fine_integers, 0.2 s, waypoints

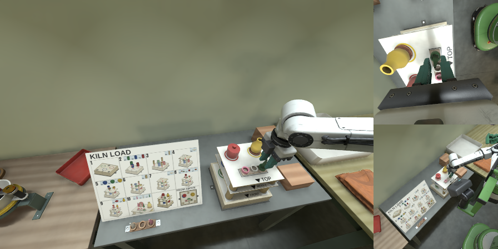R 713 -219 1023, 0 0 -100, -99 15 0, 25. Base. Camera 522 169 1486, 71 -23 -67, -31 -95 0
71254,-21901,102267,20506,-23785,34,2497,0,0,0

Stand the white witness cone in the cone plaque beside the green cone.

71300,-21070,105777,20514,-23770,33,2797,-5,-9,0
